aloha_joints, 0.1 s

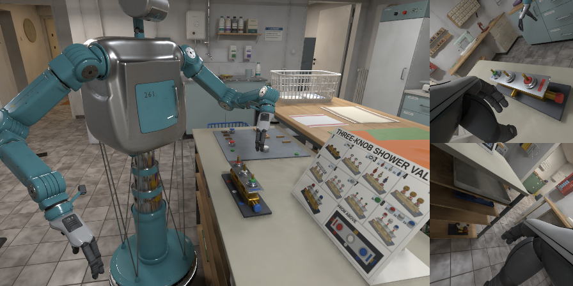R joints -28 48 9 102 45 -36 4, 331 -461 798, 0 0 -100, 100 0 0, 96, tips 15 -12 123, 21 106 124, 4 106 125. L joints 34 37 -23 96 70 -79 -41, 479 224 947, 0 -1 -100, -41 91 -1, 34, tips 15 -22 125, 24 -71 125, 7 -71 126. Torso joints 378. Base. Camera 915 -680 1337, -56 75 -36, 80 60 1
[0.586, 0.650, -0.409, 1.669, 1.222, -1.386, -0.714, 0.36, 0.015, -0.022, 0.125, 0.024, -0.071, 0.125, 0.007, -0.071, 0.126, -0.485, 0.834, 0.163, 1.777, 0.782, -0.624, 0.077, 1.00, 0.015, -0.012, 0.123, 0.021, 0.106, 0.124, 0.004, 0.106, 0.125, 0.378, 0.000, 0.000, 0.000]

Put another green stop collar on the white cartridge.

[0.434, 0.782, -0.308, 1.763, 1.316, -1.362, -0.767, 0.36, 0.016, -0.022, 0.125, 0.024, -0.071, 0.125, 0.007, -0.072, 0.126, -0.484, 0.833, 0.163, 1.778, 0.780, -0.625, 0.078, 1.00, 0.015, -0.012, 0.123, 0.021, 0.106, 0.124, 0.004, 0.106, 0.125, 0.378, 0.000, 0.000, 0.000]
